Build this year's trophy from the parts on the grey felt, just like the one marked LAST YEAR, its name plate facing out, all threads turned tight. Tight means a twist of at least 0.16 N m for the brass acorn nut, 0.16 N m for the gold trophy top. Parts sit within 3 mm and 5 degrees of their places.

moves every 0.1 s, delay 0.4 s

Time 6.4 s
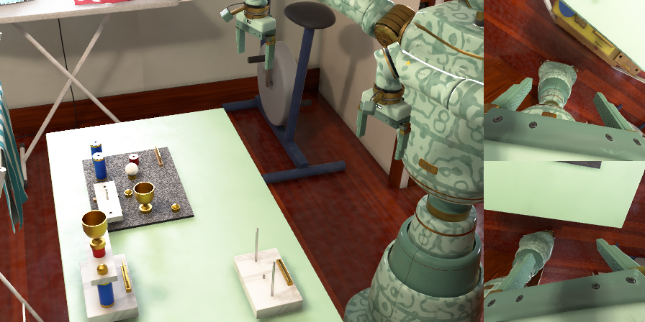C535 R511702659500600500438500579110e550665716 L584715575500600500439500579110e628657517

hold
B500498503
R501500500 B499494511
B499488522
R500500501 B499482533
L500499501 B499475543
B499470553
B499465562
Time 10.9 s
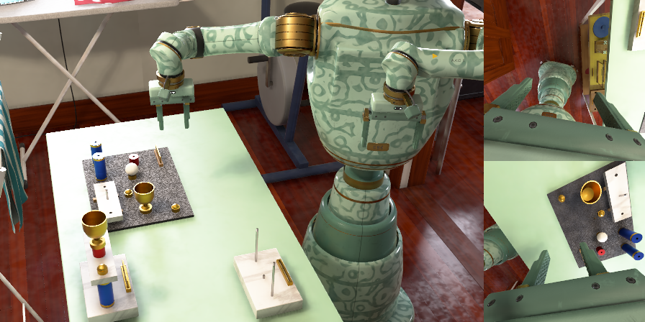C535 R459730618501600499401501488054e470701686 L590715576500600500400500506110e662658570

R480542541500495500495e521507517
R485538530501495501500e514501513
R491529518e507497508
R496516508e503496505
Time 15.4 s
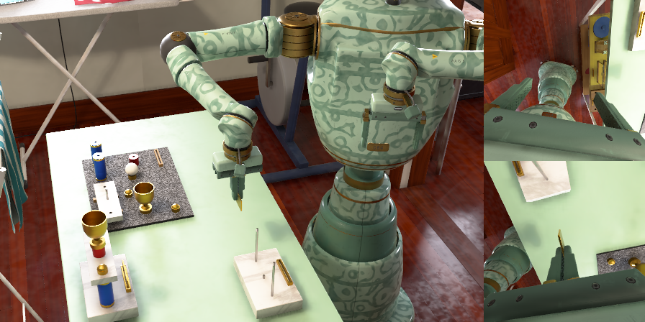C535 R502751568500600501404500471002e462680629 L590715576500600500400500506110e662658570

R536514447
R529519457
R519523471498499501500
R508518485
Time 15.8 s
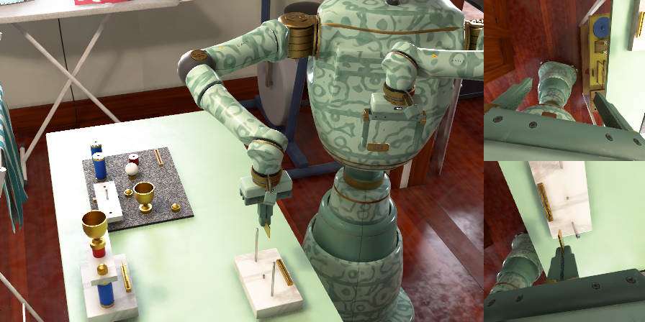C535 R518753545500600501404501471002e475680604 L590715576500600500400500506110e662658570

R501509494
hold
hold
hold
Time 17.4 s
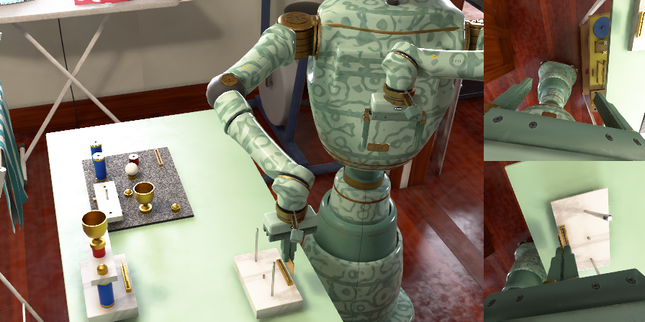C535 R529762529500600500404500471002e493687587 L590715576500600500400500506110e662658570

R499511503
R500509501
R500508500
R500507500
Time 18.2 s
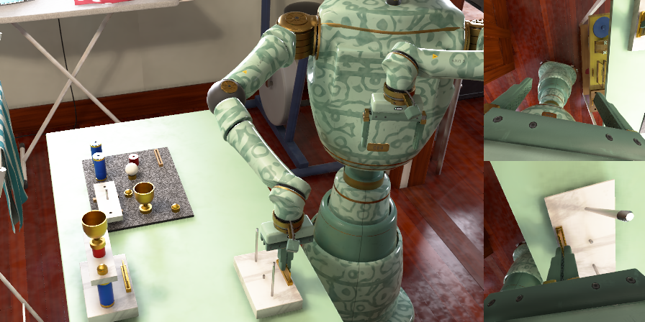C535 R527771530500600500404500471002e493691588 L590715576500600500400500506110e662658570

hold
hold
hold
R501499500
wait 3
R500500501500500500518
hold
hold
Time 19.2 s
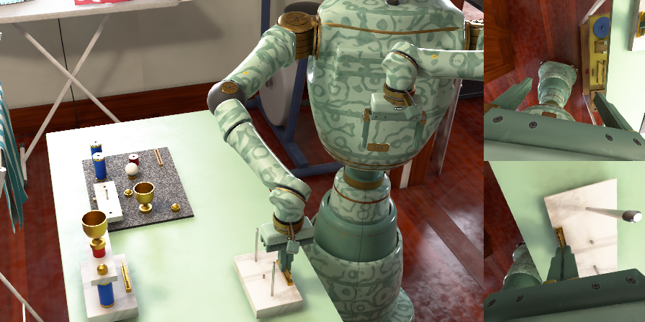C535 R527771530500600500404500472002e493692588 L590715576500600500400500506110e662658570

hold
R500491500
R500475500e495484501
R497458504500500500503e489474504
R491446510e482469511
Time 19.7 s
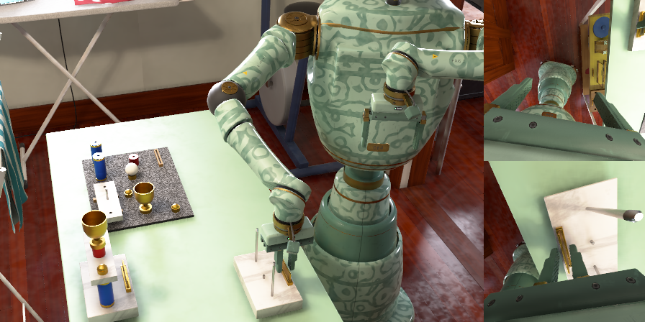C535 R527771530500600500404500471020e493692588 L590715576500600500400500506110e662658570

R481445519500500500504e474470520
R471451529
R461463539501500500503
R456474544
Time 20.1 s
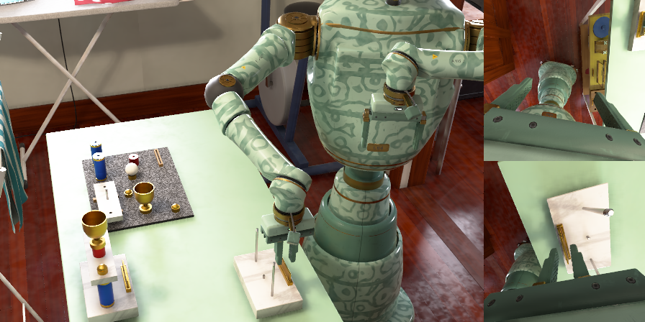C535 R527762530500600500404500471023e491686589 L590715576500600500400500506110e662658570

R453484546502500500504
R452491548
R452497548501500500503
R452501548
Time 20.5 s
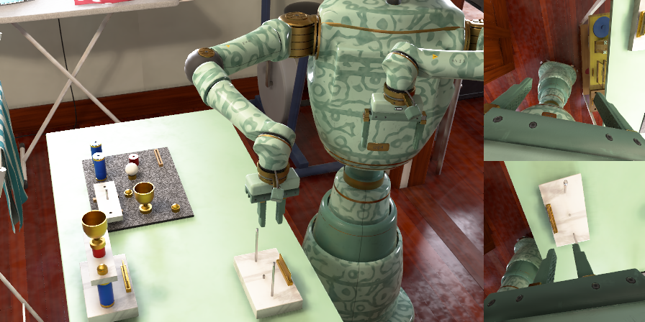C535 R516742541500600498404499471030e478676601 L590715576500600500400500506110e662658570

R451504548501500500503
R451507549
R451509549501500500504
R452510548
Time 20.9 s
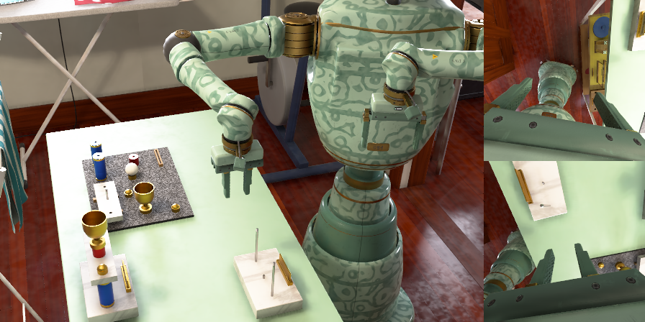C535 R497738560500600499404499471037e464676624 L590715576500600500400500506110e662658570

R453512547501500500503e504510553
R453514547e507512550 Le500501499
R453516547501500500504
R453516546
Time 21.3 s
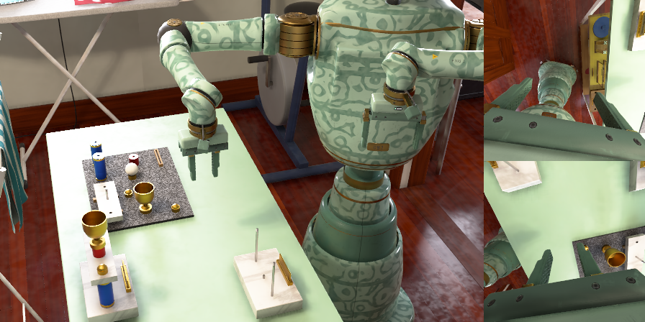C535 R477740580500600499404500471044e459680649 L590715576500600500400500506110e662658570

R453519547500500501503
R453519546e512511530
R455521545500500501503e511514523
R456523543e509512517
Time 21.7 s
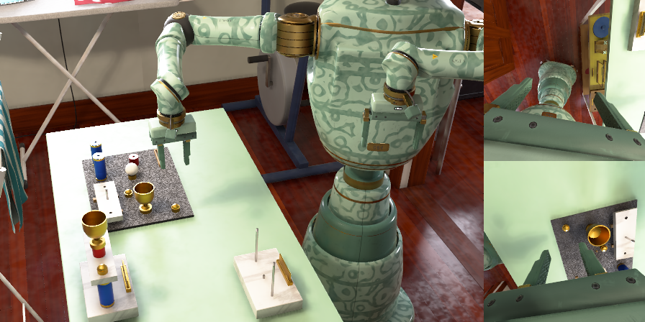C535 R457746599501600499404500471051e461684670 L590715576500600500400500506110e662658570

R462523538e507512511
R472522528
R483516516
R492507507
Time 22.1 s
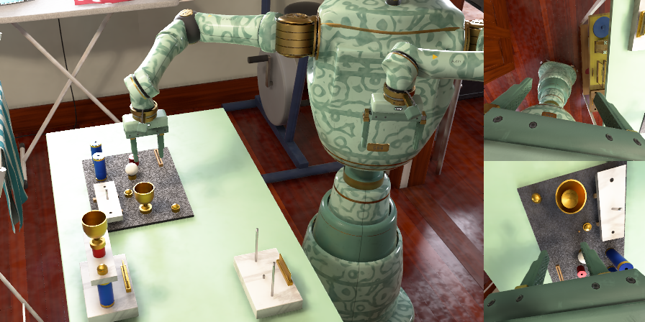C535 R438754618501600499404500471057e466688683 L590715576500600500400500506110e662658570

R498500501500501501503
hold
hold
hold
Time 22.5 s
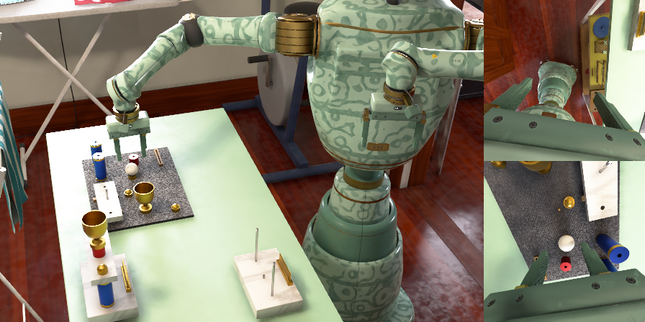C535 R426763630501600500404501471057e468692686 L590715576500600500400500506110e662658570

hold
hold
R501512500
R500524501
R499529501e499509494
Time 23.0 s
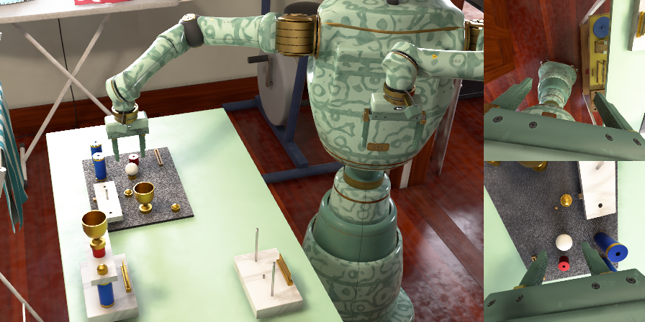C535 R426763630500600500404500472060e468692686 L590715576500600500400500506110e662658570

R500525500e499509494
R500515500500500501500e500506497
hold
hold
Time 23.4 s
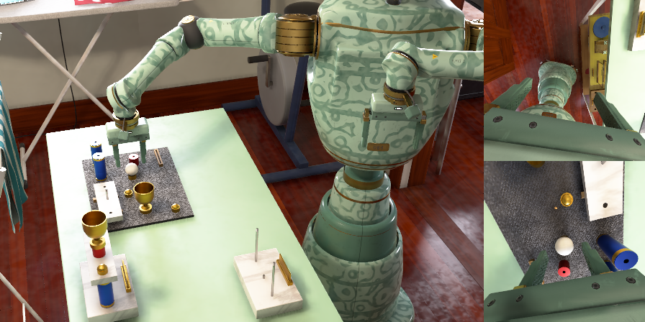C535 R426770630500600500404500472060e467693685 L590715576500600500400500506110e662658570

hold
R500500500500500500460
R500500500500500500460
R500499500500500500460
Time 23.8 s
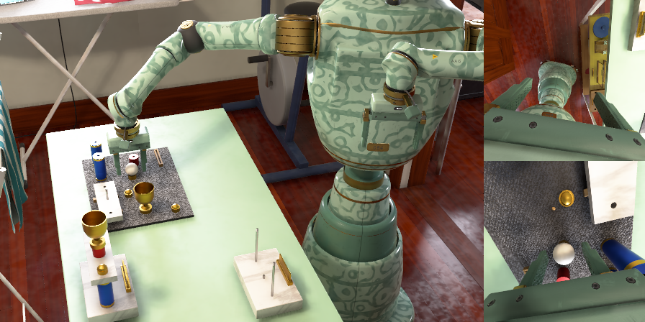C535 R426775630500600500404500472060e467695683 L590715576500600500400500506110e662658570

R500499501500500500490
R501497501500500500490
R501483500500500500490
R503468497
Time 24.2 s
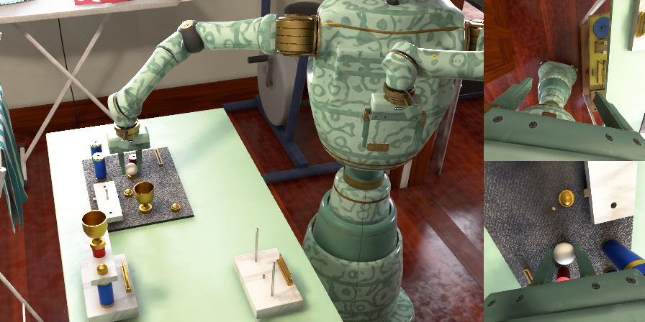C535 R426776630500600500404500472034e467695683 L590715576500600500400500506110e662658570

R515459483e498486502
R529459468e495486495
R537462457e492487487
R541466454e489486479
R542469452500499498500e488487473
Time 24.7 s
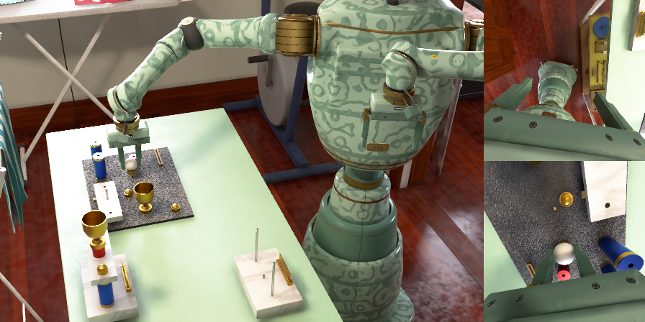C535 R426769630499600500404499472034e467693685 L590715576500600500400500506110e662658570

R542472452e487488467
R543473451500500499500e488490462
R544475451
R544476450
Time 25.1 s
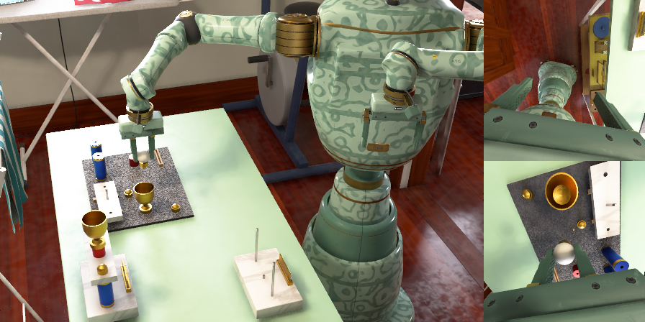C535 R439753614499600500404499472034e465687681 L590715576500600500400500506110e662658570

R544478451
R544480451
R544483450
R544486449
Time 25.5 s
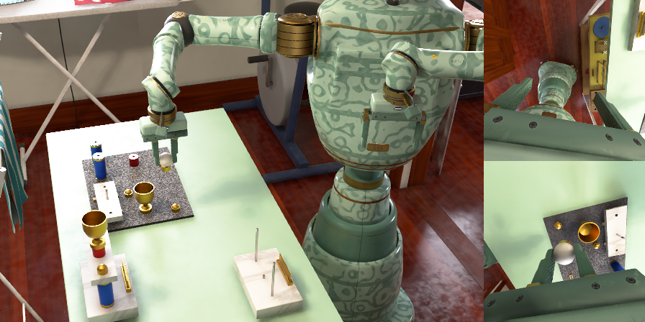C535 R456742594500600500404500472034e460683666 L590715576500600500400500506110e662658570

R545488449e512487441
R545493449e518486440
R545497449
R544505450
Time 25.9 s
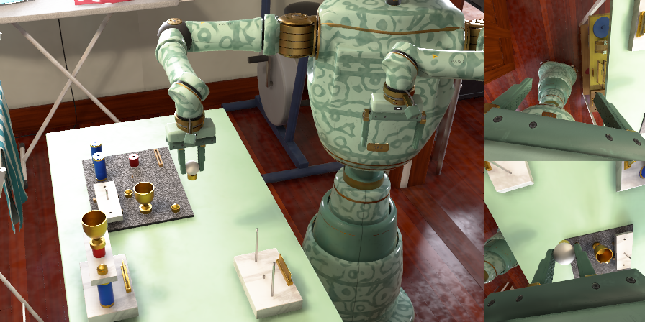C535 R474734574500600500404500472034e459679643 L590715576500600500400500506110e662658570

R543512450
R540525453
R536536459
R527549468
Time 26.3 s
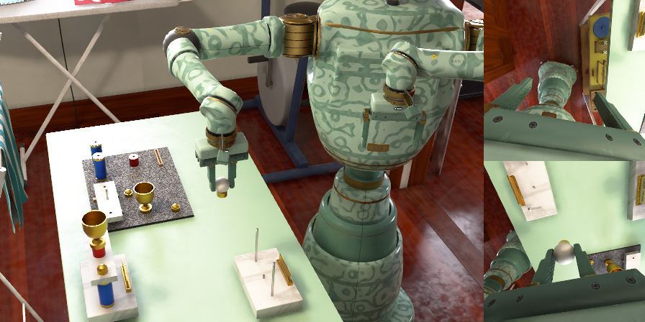C535 R491731555500600501404500472034e466674618 L590715576500600500400500506110e662658570

R518556478
R509551488
R503538495
R499520499
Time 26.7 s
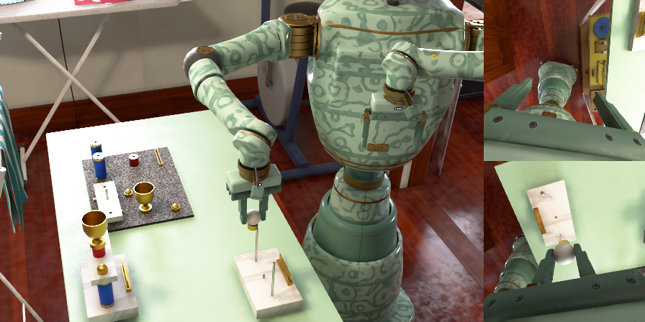C535 R508738535500600501404501472034e481677597 L590715576500600500400500506110e662658570

R498507500
hold
R499500501
R499502501
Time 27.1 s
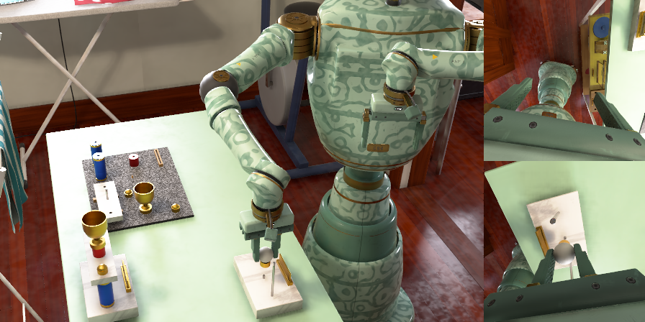C535 R515759526500600501404501472034e489687590 L590715576500600500400500506110e662658570

R499508501
R499514501
R500514501
R500511500
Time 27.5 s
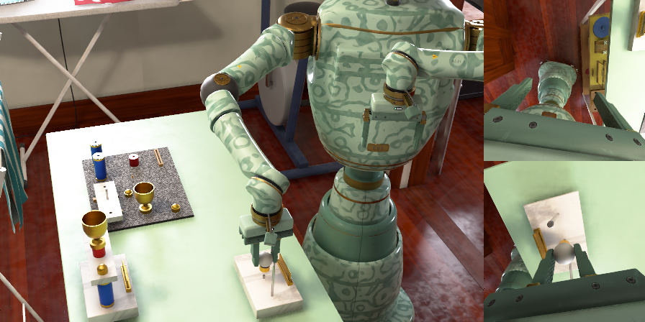C535 R515763526500600500404500472034e489688590 L590715576500600500400500506110e662658570

R500508500
R500507501
R500504501
hold
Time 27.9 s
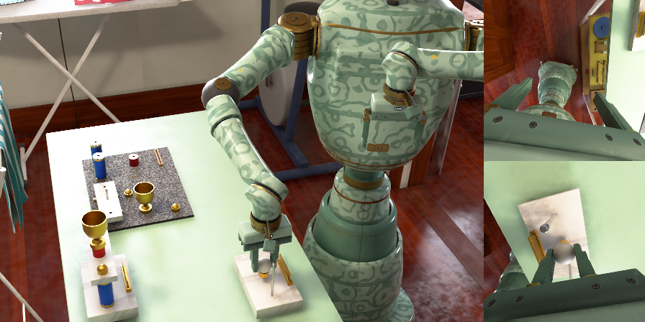C535 R515767526500600500404500472034e490691590 L590715576500600500400500506110e662658570

hold
R500501500500500500519
hold
hold
R500500501
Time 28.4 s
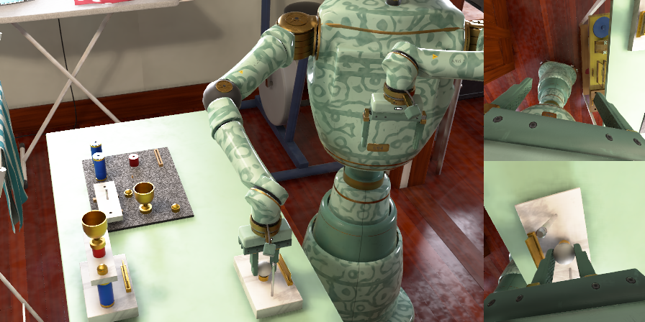C535 R515770526500600500404500472034e491693590 L590715576500600500400500506110e662658570

R500490501
R500474501
R496456504e489474505
R489444510
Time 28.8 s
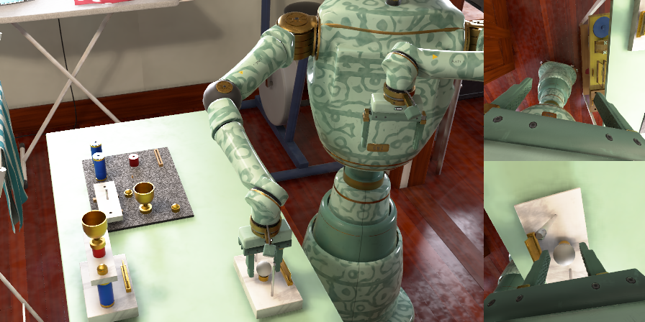C535 R515770526500600500404500472053e491693590 L590715576500600500400500506110e662658570

R478443520
R467450531
R458462539501500500500
R453472543
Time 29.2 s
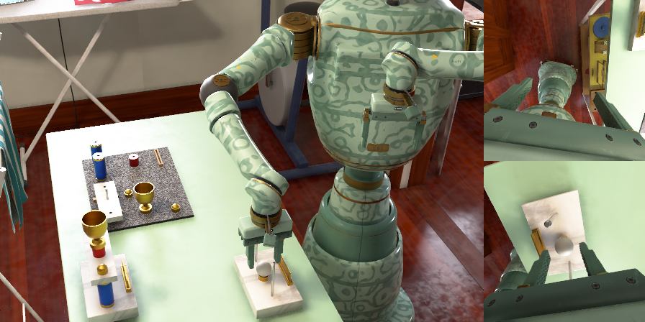C535 R514761527500600500404500472053e488687591 L590715576500600500400500506110e662658570

R450481546
R448488547
R448494548
R448497548
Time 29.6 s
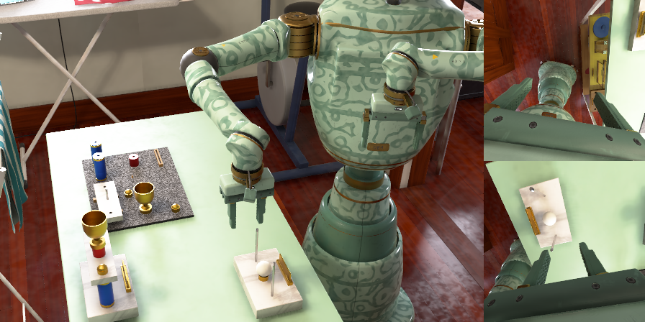C535 R504742536500600499404500472053e475677604 L590715576500600500400500506110e662658570

R448499548
R447502549
R447505549
R448507548
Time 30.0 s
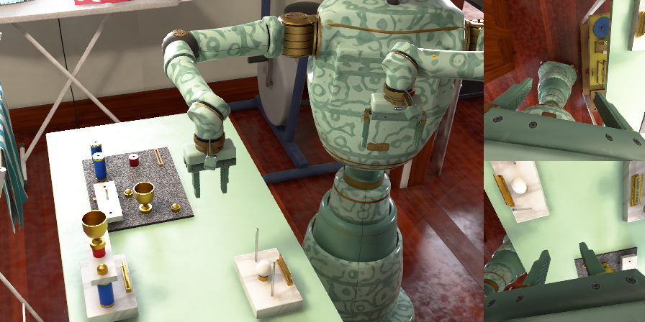C535 R484735555500600499404500472053e463677627 L590715576500600500400500506110e662658570

R448509548e501507542
R449510547e503509538 Le500501499
R449511547 Le501496501
R449512546
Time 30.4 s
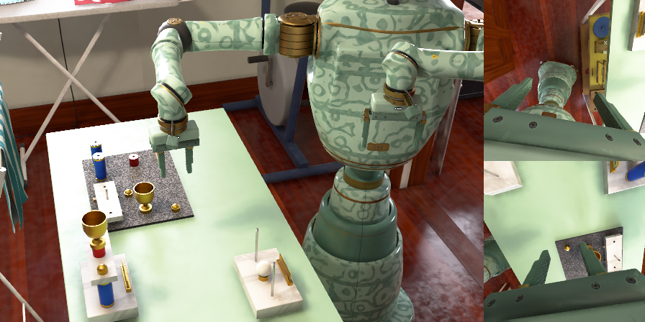C535 R460736577500600499404500471053e459679649 L590715576500600500400500506110e662658570

R450515547500500501503e505506522
R450516546e504509517 Le500502499
R450518546e504508511
R451519544e502505503
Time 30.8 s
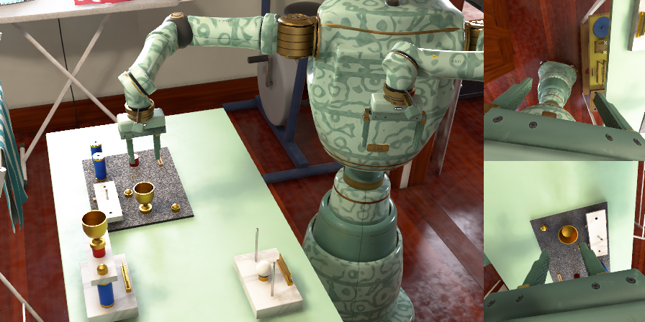C535 R439740596500600500404500471053e460682665 L590715576500600500400500506110e662658570

R457521540
R468520529
R480514517
R491506507
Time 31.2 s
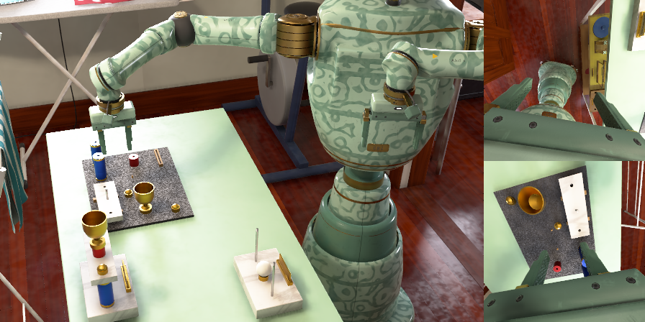C535 R418747615501600500404500471056e462685672 L590715576500600500400500506110e662657570

hold
hold
hold
hold
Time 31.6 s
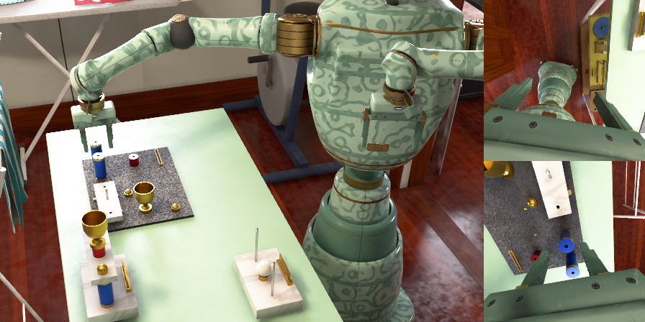C535 R405755628501600500404501471056e461686669 L590715576500600500400500506110e662658570

R500500499
R501500498
hold
hold
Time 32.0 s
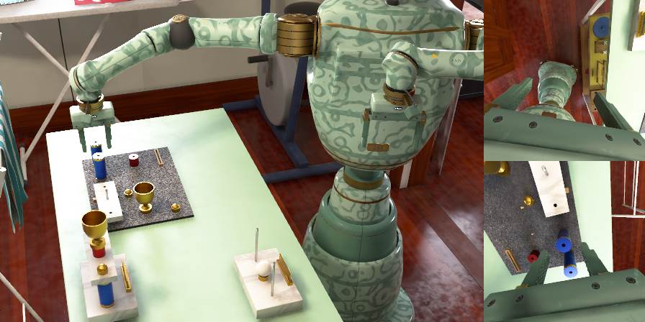C535 R403755629500600500404500471056e461686669 L590715576500600500400500506110e662658570

hold
R500513501
R500526502
R500531502
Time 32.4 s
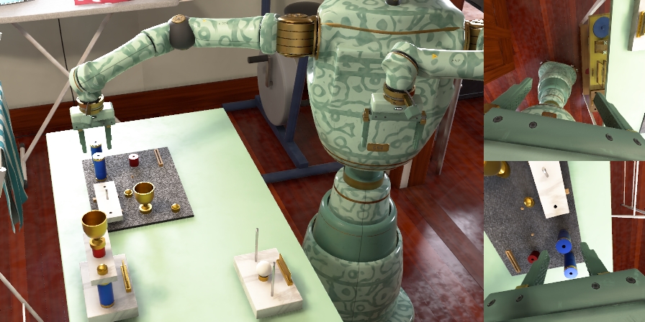C535 R404755628500600500404500471056e461686669 L590715576500600500400500506110e662658570

R500527500500500501500
R500516501e500505496
hold
R500500501
